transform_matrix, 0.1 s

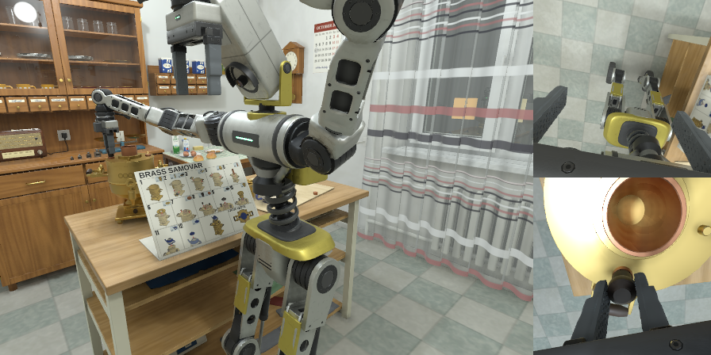R 283 -714 294, 0 0 -100, -14 99 0, 27. L 307 148 528, 0 0 -100, 0 -100 0, 110. Base. Camera 559 662 524, -59 -76 -27, -79 62 -1
right matrix: -0.990 -0.140 0.000 0.283 -0.140 0.990 0.002 -0.714 0.000 0.002 -1.000 0.294; gripper: 0.027
left matrix: 1.000 0.000 -0.001 0.307 0.000 -1.000 0.001 0.148 -0.001 -0.001 -1.000 0.528; gripper: 0.110
base: 0.000 0.000 0.000

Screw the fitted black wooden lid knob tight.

right matrix: -0.990 0.138 0.000 0.283 0.138 0.990 0.002 -0.714 0.000 0.002 -1.000 0.293; gripper: 0.016
